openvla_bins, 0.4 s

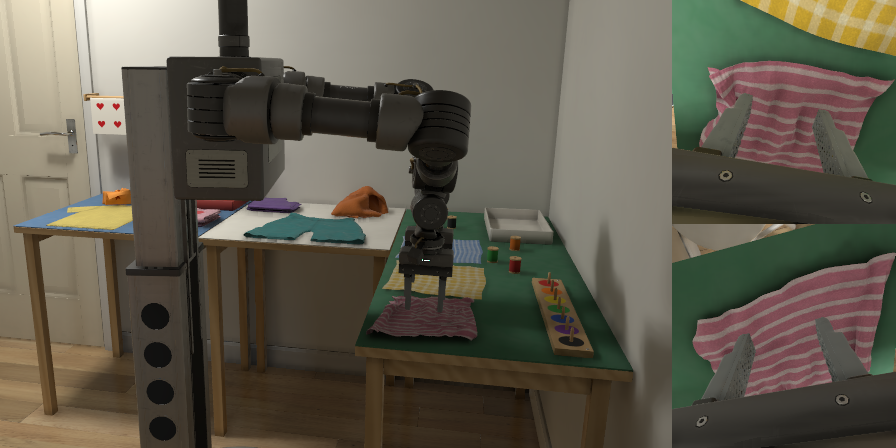R 188 172 1350, -1 97 25, -98 -6 18, 57. L 219 129 1519, -2 97 25, 98 6 -18, 57. Base. Camera 1332, 1 -97 -25

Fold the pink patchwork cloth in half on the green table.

126 158 136 128 128 128 132 126 158 136 128 128 128 132 128 128 128
